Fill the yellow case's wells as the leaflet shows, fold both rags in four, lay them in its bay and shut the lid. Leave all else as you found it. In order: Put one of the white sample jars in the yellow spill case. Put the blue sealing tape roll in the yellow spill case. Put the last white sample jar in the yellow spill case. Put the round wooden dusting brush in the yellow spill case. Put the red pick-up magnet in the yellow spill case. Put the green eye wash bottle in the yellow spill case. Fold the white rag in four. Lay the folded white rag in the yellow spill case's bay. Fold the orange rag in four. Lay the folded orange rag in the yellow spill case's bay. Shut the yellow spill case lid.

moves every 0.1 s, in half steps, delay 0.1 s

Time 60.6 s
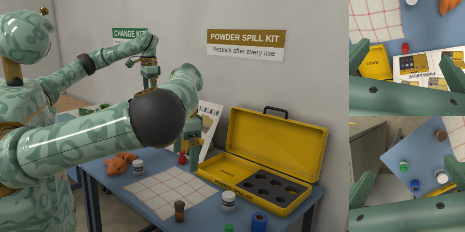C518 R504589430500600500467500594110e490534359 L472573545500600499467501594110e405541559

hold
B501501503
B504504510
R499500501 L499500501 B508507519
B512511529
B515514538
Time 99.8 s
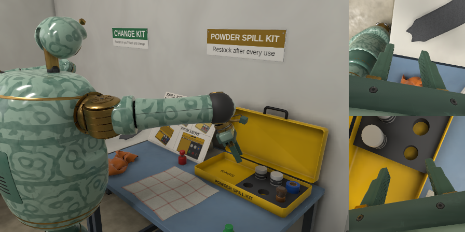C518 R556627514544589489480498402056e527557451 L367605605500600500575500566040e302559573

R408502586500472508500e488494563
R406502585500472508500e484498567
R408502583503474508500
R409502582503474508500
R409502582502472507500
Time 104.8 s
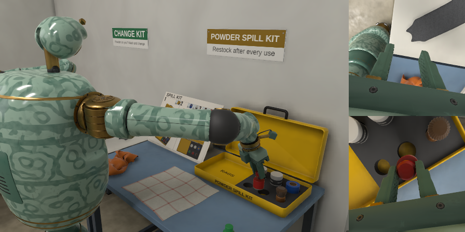C518 R575635489532594513537500407027e526561421 L367605605500600500575500566040e302559573

hold
hold
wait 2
R497496500
hold
R499498501
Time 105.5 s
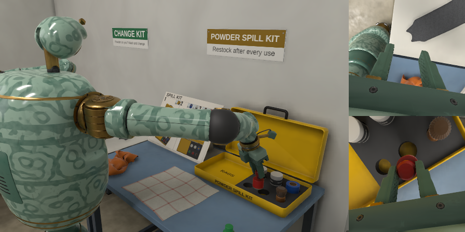C518 R574634490532594513537500407027e526561421 L367605605500600500575500566040e302559573

hold
hold
R519500507
R537504513
R533512512
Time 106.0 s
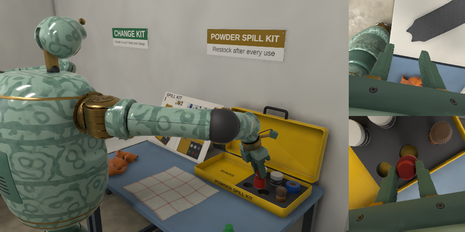C518 R578635491532594513537500407027e527562425 L367605604500600500575500566040e302559573

R520520505
R507522501
R500520500
hold
R500502500
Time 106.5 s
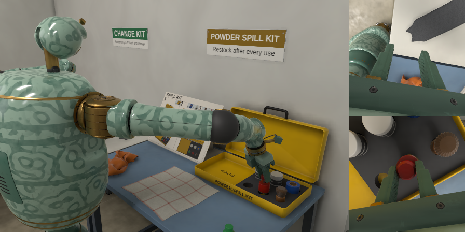C518 R581641492532594513537500407027e527564428 L367605605500600500575500566040e302559573

R499498499
hold
R499498499
R500506500
R500516500500500500510
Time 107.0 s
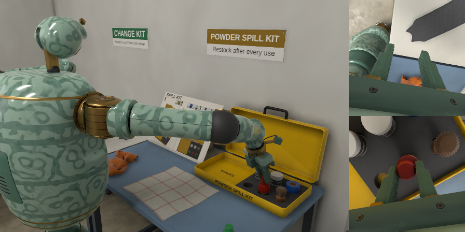C518 R581642492532594513537500407027e527564428 L367605605500600500575500566040e302559573

R499518499500500500509
R499514499
R500508500
R500504500
hold
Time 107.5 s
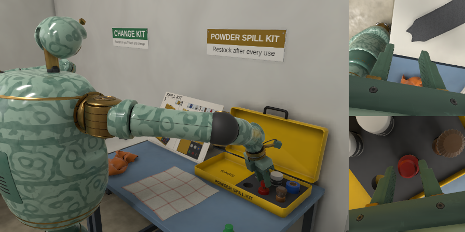C518 R581645492532594513537500407036e527566429 L367605605500600500575500566040e302559573

R499494499
R499470499e501480496
R499442499
R491418489
R482410472500498500515
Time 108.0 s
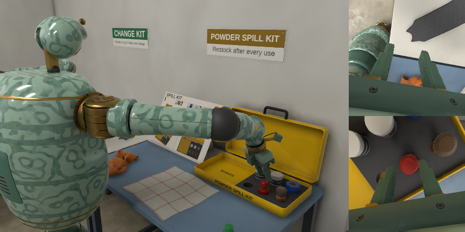C518 R580634492532594513537500407036e527560425 L367605605500600500575500566040e302559573

R460436443499490501500
R440470415499482501500
R429494397499478501500
R425504393499478501500
R425506396499478501500
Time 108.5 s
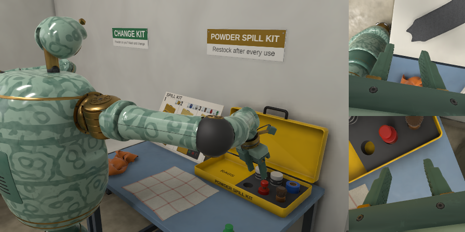C518 R565625469530594517551499414051e515561396 L367605604500600500575500566040e302559573

R423506395500478503500e408528394
R425508393500476503500e397530403
R425510396499476501500e391520414
R431514402499482501500e390512430
R437520410499490501500e397508446
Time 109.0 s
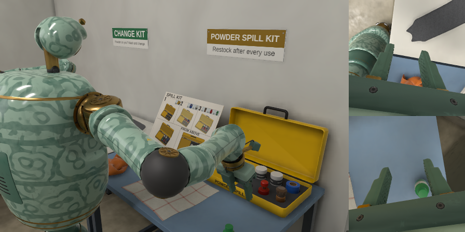C518 R544628441526594523568499426051e486568371 L367605604500600500575500566040e302559573

R450524428e417506466
R463524446
R481514471
R494504492
hold
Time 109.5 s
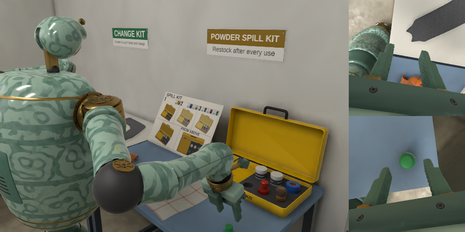C518 R536632429525594523569499428051e472568365 L367605604500600500575500566040e302559573

R500500500
hold
hold
hold
R501500499
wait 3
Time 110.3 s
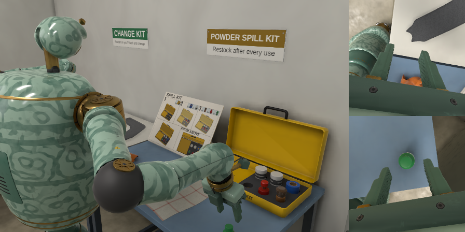C518 R536632429525594523569499428051e472568365 L367605604500600500575500566040e302559573

R500518506501498501500
R502538510
R503546508
R502546507e512518508
R500540506
